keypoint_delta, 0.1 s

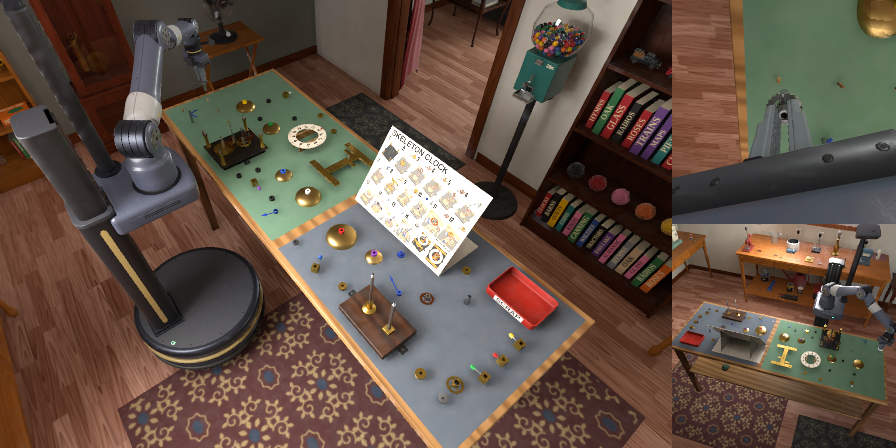R -604 972 1670, 1 100 0, 86 -1 -52, 11. Base. Camera 1099, 0 77 64, 100 1 0

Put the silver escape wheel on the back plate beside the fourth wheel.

R527483465504500496496500501 B500500500
